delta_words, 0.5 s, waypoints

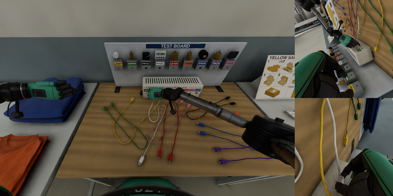R 42 511 515, -1 62 79, -99 8 -8, 2, tips 17 35 123, 16 59 125, 7 45 63, -10 43 56, -22 41 51. L -361 333 382, 29 37 88, -94 -7 34, 15, tips 15 -26 124, 15 -68 125, 7 -44 74, -10 -40 66, -21 -39 59. Base. Head 0 43. Camera 568, 0 73 69, 100 0 0

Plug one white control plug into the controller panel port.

R right 3 down 1 away 7 tipaway 0 close 2t502532484i507468483m500500501r500500500l501500501 L down 1 away 1 tipaway 0 open 1t500500500i500500500m500500500r500501499l500500500 B500500500
